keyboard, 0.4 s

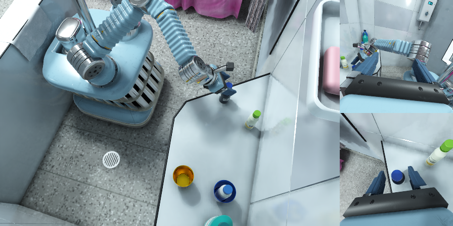R 203 831 503, 68 72 17, 24 0 -97, 63. L 51 589 805, -44 7 -89, -90 0 44, 94. Camera 955, -3 91 42, 100 3 0

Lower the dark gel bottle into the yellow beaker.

R> d2 f2 w1
